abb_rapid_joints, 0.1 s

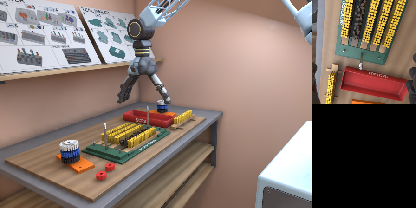R joints 31 37 32 94 -23 56 -11, 755 -106 162, 0 -1 -100, 94 35 -1, 152, tips 0 -101 171, 30 99 173, 0 99 173, -30 99 173. Torso joints 496. Camera 67 575 376, 66 -72 -24, -74 -67 -2
MoveAbsJ [30.6,36.7,31.7,93.8,-23.3,56.0,-11.1], vmax, fine, tool0;
g_MoveTo 152.3;
Set_thumb [0.0,-101.4,170.8];
Set_index [30.3,98.7,173.3];
Set_middle [0.0,99.0,173.2];
Set_ring [-30.3,99.1,173.1];
Set_torso [495.8];

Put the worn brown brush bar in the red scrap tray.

MoveAbsJ [33.2,36.8,38.4,96.9,-26.6,56.3,-31.0], vmax, fine, tool0;
Set_thumb [0.0,-101.3,170.8];
Set_index [30.3,98.8,173.3];
Set_middle [0.0,99.4,173.0];
Set_ring [-30.3,98.6,173.4];
